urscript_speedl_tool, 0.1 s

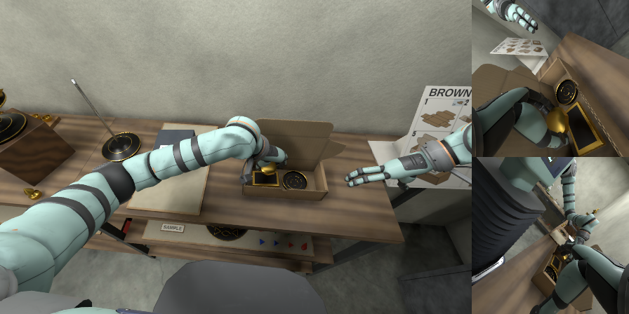R 328 436 227, -14 99 0, -99 -14 2, 81, tips 13 -31 89, 18 110 90, 3 111 91. L 94 497 328, -5 98 20, -98 -1 -20, 45, tips 13 -9 105, 18 -66 105, 3 -67 106. Base. Head 6 50. Camera 577, -1 81 59, 100 1 0

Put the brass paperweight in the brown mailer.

speedl(in_tool([0.000, 0.000, 0.000, 0.00, 0.00, 0.00]), a=5) # right
rq_move(0) # right
set_thumb([0.000, 0.000, 0.000]) # right
set_index([0.000, 0.000, 0.000]) # right
set_middle([0.000, 0.000, 0.000]) # right
speedl(in_tool([0.023, -0.001, 0.124, 0.00, 0.00, 0.00]), a=5) # left
rq_move(159) # left
set_thumb([0.000, 0.000, 0.000]) # left
set_index([0.000, 0.000, 0.000]) # left
set_middle([0.000, 0.000, 0.000]) # left
set_base([0.000, 0.000, 0.00])
set_head([0.00, 0.00])
